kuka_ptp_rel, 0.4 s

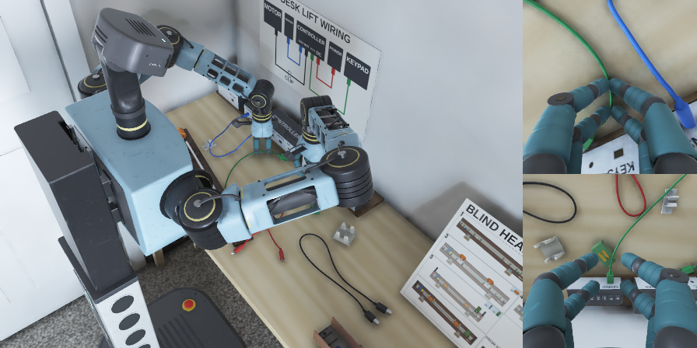R joints 106 30 -113 99 102 -74 -26, 468 -99 150, 0 0 -100, 0 100 0, 23, tips 19 -20 131, 19 20 131, -19 20 131, -19 -20 131. L joints 89 33 -116 85 -89 63 106, 509 171 16, 1 0 -100, 58 82 1, 0, tips 19 5 132, 19 -7 132, -19 -6 132, -19 8 133. Torso joints 660. Base. Camera -211 -781 1142, 42 55 -72, 80 -60 0

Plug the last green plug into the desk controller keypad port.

L: GRIP(0.2)
L: SET_thumb({thumb_x 0.0, thumb_y -22.0, thumb_z -15.5})
L: SET_index({index_x 0.0, index_y 30.4, index_z -24.8})
L: SET_middle({middle_x 0.0, middle_y 30.9, middle_z -26.1})
L: SET_ring({ring_x 0.0, ring_y -37.5, ring_z -26.2})
